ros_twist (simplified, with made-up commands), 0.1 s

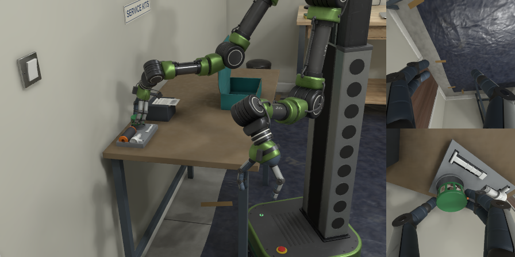R 720 -157 866, 32 6 -95, -17 99 1, 49, tips 0 -32 145, 12 34 146, -12 33 146. L 421 550 894, 18 13 -98, -70 71 -3, 79, tips 0 48 146, 12 -48 147, -12 -48 147. Base. Camera 788 1547 1596, -16 -89 -43, -98 20 -4

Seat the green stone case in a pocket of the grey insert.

right_twist: {linear: {x: 0.003, y: -0.007, z: -0.052}, angular: {x: -0.03, y: 0.10, z: 0.00}}
right_gripper: {position: 0.034}
right_thumb: {thumb_x: 0.000, thumb_y: 0.000, thumb_z: 0.000}
right_index: {index_x: 0.000, index_y: 0.000, index_z: 0.000}
right_middle: {middle_x: 0.000, middle_y: 0.000, middle_z: 0.000}
left_twist: {linear: {x: 0.000, y: 0.000, z: 0.000}, angular: {x: 0.00, y: 0.00, z: 0.00}}
left_gripper: {position: 0.080}
left_thumb: {thumb_x: 0.000, thumb_y: 0.000, thumb_z: 0.000}
left_index: {index_x: 0.000, index_y: 0.000, index_z: 0.000}
left_middle: {middle_x: 0.000, middle_y: 0.000, middle_z: 0.000}
cmd_vel: {linear: {x: 0.000, y: 0.000}, angular: {z: 0.00}}
